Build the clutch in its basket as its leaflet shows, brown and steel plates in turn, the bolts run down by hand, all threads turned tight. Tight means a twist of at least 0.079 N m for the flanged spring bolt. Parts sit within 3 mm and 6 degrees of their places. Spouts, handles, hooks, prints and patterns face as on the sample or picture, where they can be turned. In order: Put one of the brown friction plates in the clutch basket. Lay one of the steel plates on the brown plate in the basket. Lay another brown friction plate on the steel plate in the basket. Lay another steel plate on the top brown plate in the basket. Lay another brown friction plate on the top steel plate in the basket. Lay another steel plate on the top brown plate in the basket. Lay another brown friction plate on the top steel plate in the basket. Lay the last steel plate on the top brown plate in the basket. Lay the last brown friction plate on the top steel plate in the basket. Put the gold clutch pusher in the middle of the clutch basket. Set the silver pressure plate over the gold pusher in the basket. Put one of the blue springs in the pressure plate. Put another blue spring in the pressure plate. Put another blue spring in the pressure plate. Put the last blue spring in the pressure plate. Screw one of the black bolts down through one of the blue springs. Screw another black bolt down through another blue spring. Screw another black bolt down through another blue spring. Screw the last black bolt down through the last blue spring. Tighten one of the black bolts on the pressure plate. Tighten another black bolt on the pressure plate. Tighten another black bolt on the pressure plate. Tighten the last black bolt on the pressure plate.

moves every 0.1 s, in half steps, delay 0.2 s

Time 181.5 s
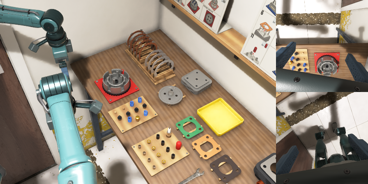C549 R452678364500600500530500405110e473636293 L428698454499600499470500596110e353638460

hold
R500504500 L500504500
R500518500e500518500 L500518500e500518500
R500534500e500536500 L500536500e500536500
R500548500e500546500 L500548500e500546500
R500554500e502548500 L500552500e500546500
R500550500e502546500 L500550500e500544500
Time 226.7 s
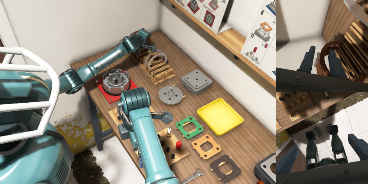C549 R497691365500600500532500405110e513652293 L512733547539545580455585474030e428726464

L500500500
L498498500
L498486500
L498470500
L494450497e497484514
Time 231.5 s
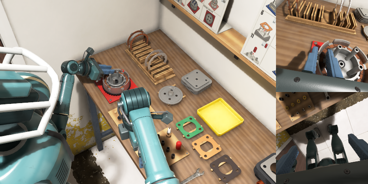C549 R497691365500600500532500405110e513652293 L468745503576548543549501413020e412756415

L520440502513502511500
L536440502526504521500
L552444499535506528500
L558450500539506530500e512488543
L558452500541506532500e511484545
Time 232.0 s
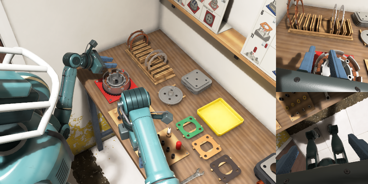C549 R497691365500600500532500405110e513652293 L472732503573549547547514413031e415755423

L558460500541508532500e514484542
L560466500541508532500e514482538
L560478500541508532500e513484533
L558484500541508530500e511486529
L558494500539508530500e512488525
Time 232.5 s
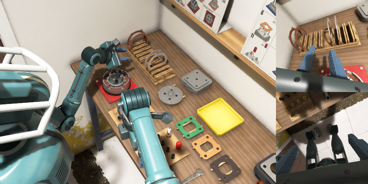C549 R497691365500600500532500405110e513652293 L490720503560549564528561426031e420749436

L561500498539506532500e512486523
L561504498541506532500
L561504498541508530500
L560506500539508530500
L562510502539508532500
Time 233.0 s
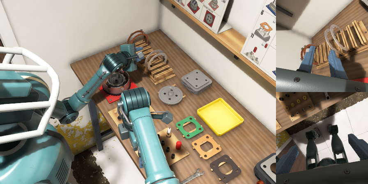C549 R497691365500600500532500405110e513652293 L505719502552540576505587451031e423747441

L559522508533506527500e518484518
L555534518528504521500
L542544526517504514500
L529546529507504507500
L517538526
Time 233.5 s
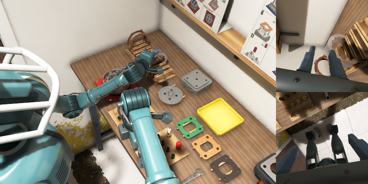C549 R497691365500600500532500405110e513652293 L520724505547526584478596482031e428743445

L512528519500500500500
L507514509
L502504502
hold
hold
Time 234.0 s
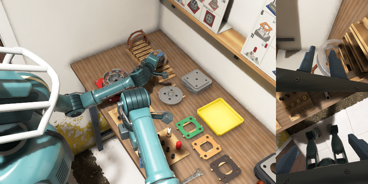C549 R497691365500600500532500405110e513652293 L526733510547525585475596486031e430742445

hold
L501502506
L505504515
L508504521
L508504521
L506502519
L505502515498500498470
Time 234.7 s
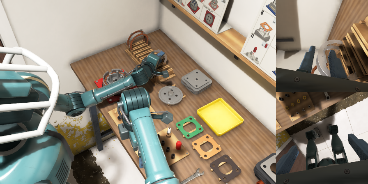C549 R497691365500600500532500405110e513652293 L527734514547525585475596486031e432740446

L503502508
hold
hold
hold
hold
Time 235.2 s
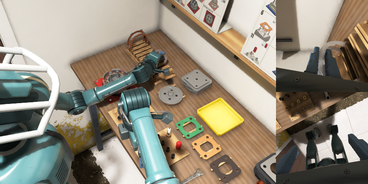C549 R497691365500600500532500405110e513652293 L528734516547525584476596485014e433740447

L500496500
L498484500
L498466498e503490512
L492448495e502488516
L485434492e501490514
L466428482500498500500e489498511
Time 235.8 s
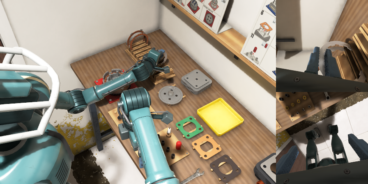C549 R497691365500600500532500405110e513652293 L527729516547525584476596485013e433739448

L446430474498498498500e477504510
L429446471489498491500e465512505
L420462472476496481500e464518494
L426488480466494474500e472522483
L437510488461492468500e477524474
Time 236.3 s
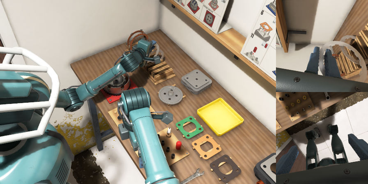C549 R497691365500600500532500405110e513652293 L514713510548528583481596479013e428739451

L442522492457492466500e479526470
L442522492457492466500e483524468
L444522492457492466500e485524466
L444524492457492468500e488522465
L446526493457492468500e488520461
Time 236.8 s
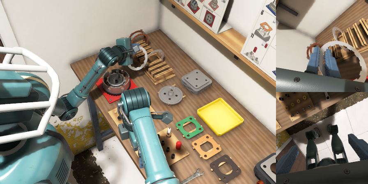C549 R497691365500600500532500405110e513652293 L497715506554542573510583445013e421745444

L447528491457492466500e488520459
L447534491459492466500
L447540491459492468500
L446542493457492468500
L446544493457494468500
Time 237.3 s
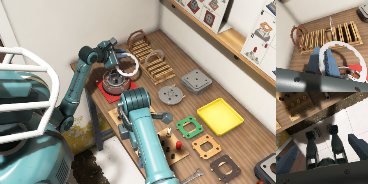C549 R497691365500600500532500405110e513652293 L483723504564549559536548420013e418751433

L449544491461494468500e486512458
L455546491465494470500e484510460
L470548495476494481500
L486548499489498493500
L496542500496500498500
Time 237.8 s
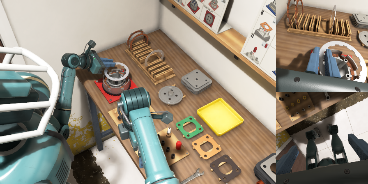C549 R497691365500600500532500405110e513652293 L469735502576548545549504413013e415755421

L500534500
L500518500
L500506500
hold
hold
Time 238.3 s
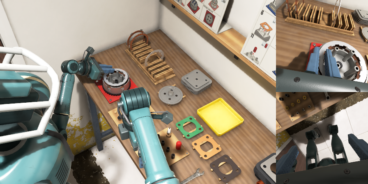C549 R497691365500600500532500405110e513652293 L468743502576547544549501413013e413756415

L500502498
L500506498498500498500
L500506498
L500506500
hold
L500504500500500500510
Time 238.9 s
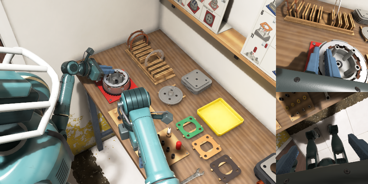C549 R497691365500600500532500405110e513652293 L469744501577547543549500413013e413756414

L500502500500500500505
hold
hold
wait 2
L500486500
L502470502502500502512
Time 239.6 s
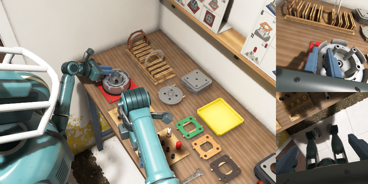C549 R497691365500600500532500405110e513652293 L469745502577547543549500413018e413756414

L507456509507502507500
L515450516513506513500
L523460526522508524500
L531474535531510531500
L534482540535512536500e492484563
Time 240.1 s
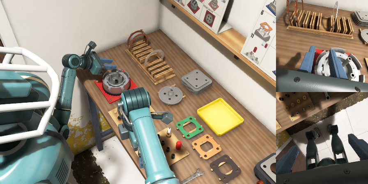C549 R497691365500600500532500405110e513652293 L471735504574550545547510412030e414755421

L536484540535514536500e491480565
L536486540535514536500e496478560
L534486540535514536500e498476556
L534486540535512536500e499474552
L534488540535512534500
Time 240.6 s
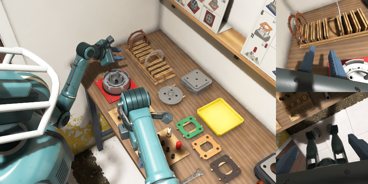C549 R497691365500600500532500405110e513652293 L480731514562557554526550417030e413750437

L534492540535512536500
L536492540535514536500
L536492540535514536500
L534492540533512535500
L536492540533512533500
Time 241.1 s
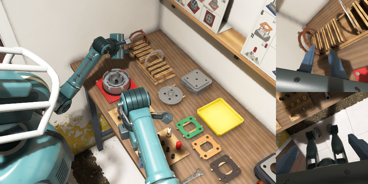C549 R497691365500600500532500405110e513652293 L490728525550556566495578437030e414743451

L538492542535514534500e510466537
L540498546533512533500e515466534
L539504552529510529500e523466526
L539514554520508520500
L533520552511506511500
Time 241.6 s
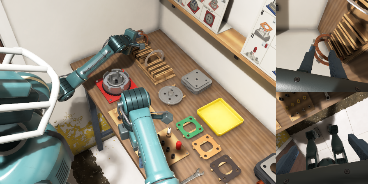C549 R497691365500600500532500405110e513652293 L501728539540548578460586468030e419732462

L524520539506504505500
L515514526
L509508513
hold
hold
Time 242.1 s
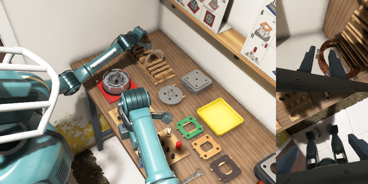C549 R497691365500600500532500405110e513652293 L506731549539545580455585474030e425728464

hold
L501502506
L505506513
L506506517
L508508519
L506506519
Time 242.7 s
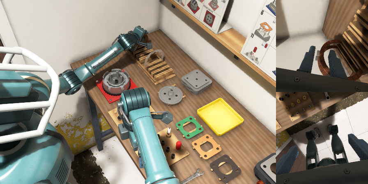C549 R497691365500600500532500405110e513652293 L507732551540545580455585474030e426727464

L505506515500500500470
hold
L502500502
hold
hold
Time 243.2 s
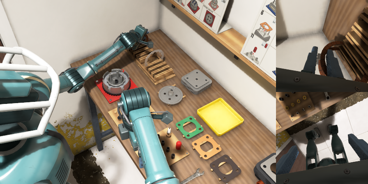C549 R497691365500600500532500405110e513652293 L508734554540545580455585474016e429725464

hold
L500498500
L500486500
L498470500
L492452497
L487440493
L471432485e474494515
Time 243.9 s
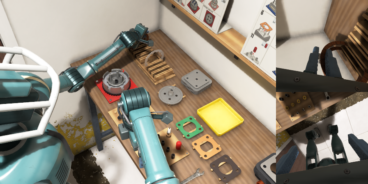C549 R497691365500600500532500405110e513652293 L508729554539545580455585474016e429723465

L454432475498498498500e460500516
L439440464493496493500e453510509
L436454453485494484500e454518501
L445480448474490475500e465526488
L455504449467488469500
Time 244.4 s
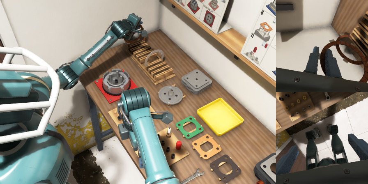C549 R497691365500600500532500405110e513652293 L499714548540546579457586472016e422724468

L463518450465486464500
L467522450464486462500
L471522451464486462500
L471522451463486464500
L471526451463486464500e498538456
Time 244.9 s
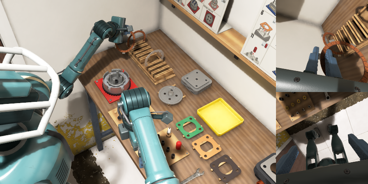C549 R497691365500600500532500405110e513652293 L487713535547554570486582445016e416733462

L471526453465486464500
L471528453465488464500
L471530451463488464500
L471534451463486464500
L473538451465486464500
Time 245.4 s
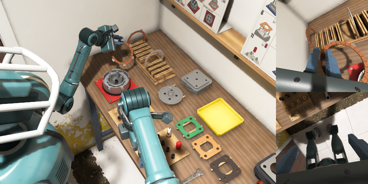C549 R497691365500600500532500405110e513652293 L478720520560557556522556420016e417745445

L473542453465488464500
L473542453465488464500e501528426
L474542455469488469500
L478544462473490473500
L484546476482494482500
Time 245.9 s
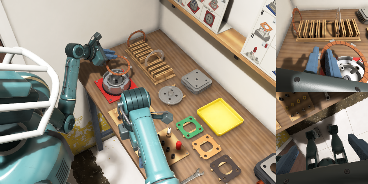C549 R497691365500600500532500405110e513652293 L471729508572552547543520412016e419752429

L493544491493496491500
L498540498
L500532498
L500518500
hold
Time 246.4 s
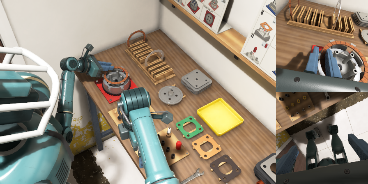C549 R497691365500600500532500405110e513652293 L468741503576547544550501413016e419755415

hold
hold
L500502500
L500506498
L500508498498502500500
L500508500
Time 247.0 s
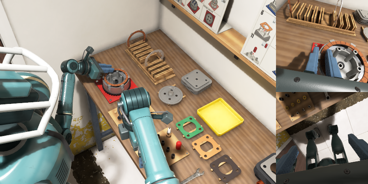C549 R497691365500600500532500405110e513652293 L468743503576547544550501413016e418756414

L498506502500500500500
L498502500500500500510
L500500498500500500504
L500500500
hold
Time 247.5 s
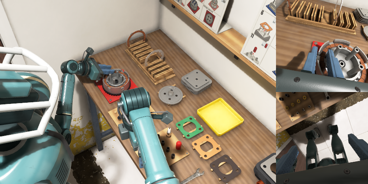C549 R497691365500600500532500405110e513652293 L468745503577547543549501413025e418756414

hold
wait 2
L500484500
L502468500502500500511
L510450501507500507500
L522440500517502514500
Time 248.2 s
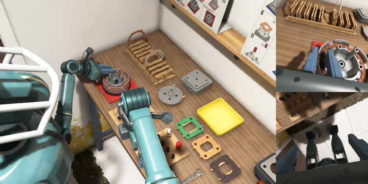C549 R497691365500600500532500405110e513652293 L468744503577547543549501413020e418756414

L536444500528506523500
L548452501537508530500e501494530
L552458499541506532500e501494530
L552462499543506532500
L552470499543508532500
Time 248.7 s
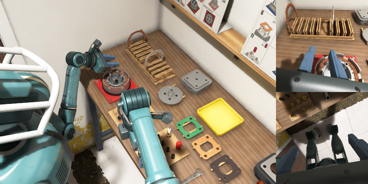C549 R497691365500600500532500405110e513652293 L475730503570550551544525414031e420754422

L552476499541508532500
L554484499541508532500
L554490499543508532500e500492524
L552498499543506532500e496494522
L552502499541506532500e500492518
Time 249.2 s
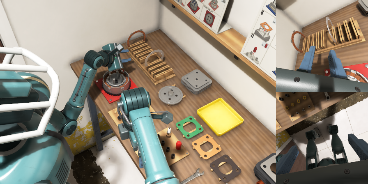C549 R497691365500600500532500405110e513652293 L489723502559547566524568430031e422752429

L555504497541508534500e504492519
L555504497541508532500e506490519
L558506504541508532500e510490521
L559512510539506532500e516486522
L556520524530506523500
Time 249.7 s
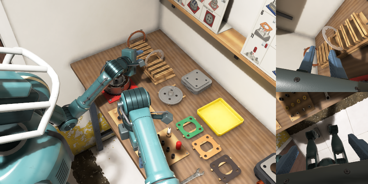C549 R497691365500600500532500405110e513652293 L504723502550535579495592462031e422750434

L549526537520504516500
L540530546511502507500
L533532548504502502500
L524526541
L515518530
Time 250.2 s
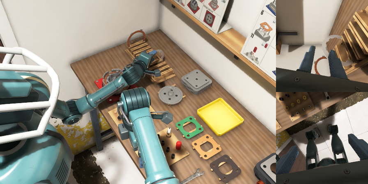C549 R497691365500600500532500405110e513652293 L518729510547524585475596487031e428746440

L507510515
hold
hold
hold
L503502506
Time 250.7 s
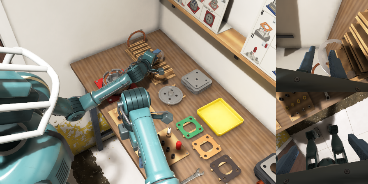C549 R497691365500600500532500405110e513652293 L522733516548524585475596487031e430744442

L507502515500498500500
L508502519
L508504519500498498500
L506504519
L505504515500500500470e503492510
L503500508500500500500e501494510
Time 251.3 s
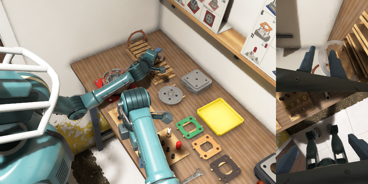C549 R497691365500600500532500405110e513652293 L523734520547524585476596486031e433742443

hold
hold
hold
hold
L500498500
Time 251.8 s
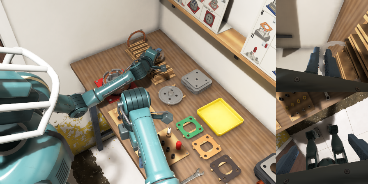C549 R497691365500600500532500405110e513652293 L524734522546524585476596486013e433741444

L500484500
L498466498
L492448495
L483436492
L466428482e485498513
L446430472498498498500e473504511
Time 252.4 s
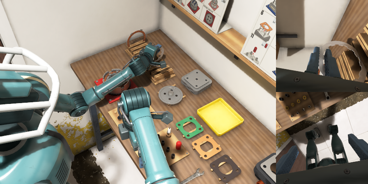C549 R497691365500600500532500405110e513652293 L523726521547524585476596486013e434740445

L431444469489496491500e470514501
L425462468476496481500e473518489
L430488475467494473500e478522478
L440510482461492468500e485522470
L445522484457492466500e491522467
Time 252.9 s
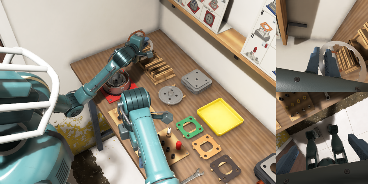C549 R497691365500600500532500405110e513652293 L507711514548529583486596475013e428742446

L447522485457494466500e493520465
L449524485457494466500e495518465
L451524485457492466500e497516466
L451526485457492468500
L449528485457492468500
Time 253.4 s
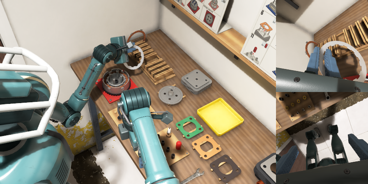C549 R497691365500600500532500405110e513652293 L492716509555544571517578439013e425748437

L449534485457494466500
L451538483457494466500
L451542483457492466500e492512461
L451546485459492468500
L453546485461494468500
